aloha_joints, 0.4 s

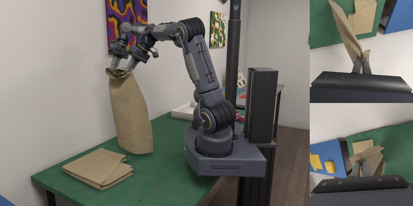R joints -14 23 -1 62 -7 79 -137, 558 -164 1287, 30 28 -91, -49 -78 -39, 9. L joints -56 34 1 71 -44 76 24, 464 -105 1284, 58 5 -81, 49 78 39, 7. Torso joints 587. Base. Camera 210 1107 1416, 10 -97 -24, -100 -10 -2
[-0.980, 0.594, 0.011, 1.238, -0.761, 1.324, 0.412, 0.06, -0.238, 0.394, -0.015, 1.085, -0.117, 1.379, -2.383, 0.08, 0.587, 0.000, 0.000, 0.000]

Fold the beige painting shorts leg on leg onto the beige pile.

[-0.990, 0.545, 0.062, 1.293, -0.671, 1.293, 0.455, 0.06, -0.274, 0.305, -0.041, 1.181, -0.213, 1.456, -2.330, 0.05, 0.587, 0.000, 0.000, 0.000]
